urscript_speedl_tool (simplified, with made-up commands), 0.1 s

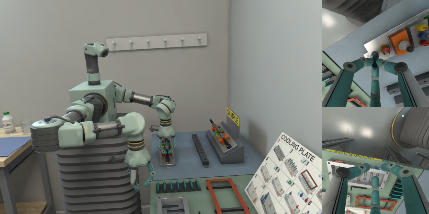R -108 518 867, 0 100 0, 29 0 96, 30, tips 0 -22 147, 20 12 147, -20 12 147. L 3 573 1282, 0 100 0, -5 0 100, 7, tips 0 11 146, 11 -7 146, -10 -6 146. Base. Camera 1502, -1 25 97, 100 6 0

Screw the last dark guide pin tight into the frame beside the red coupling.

right: speedl(in_tool([0.000, 0.000, 0.000, 0.00, 0.00, 0.00]), a=5)
right: rq_move(202)
right: set_thumb([0.000, 0.000, 0.000])
right: set_index([0.000, 0.000, 0.000])
right: set_middle([0.000, 0.000, 0.000])
left: speedl(in_tool([-0.005, -0.001, 0.020, 0.00, 0.00, 0.00]), a=5)
left: rq_move(234)
left: set_thumb([0.000, 0.000, 0.000])
left: set_index([0.000, 0.000, 0.000])
left: set_middle([0.000, 0.000, 0.000])
set_base([0.000, 0.000, 0.00])
